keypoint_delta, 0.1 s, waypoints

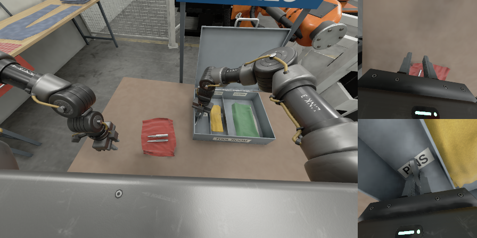R 132 651 430, -5 99 -9, 90 0 -45, 15. L -298 551 203, 1 100 0, -7 0 100, 29. Base. Head 2 58. Camera 1491, 0 85 53, 100 0 0

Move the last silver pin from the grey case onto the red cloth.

R501472500513499494485499507 L501500501499500498499500498 B500500500 E501500
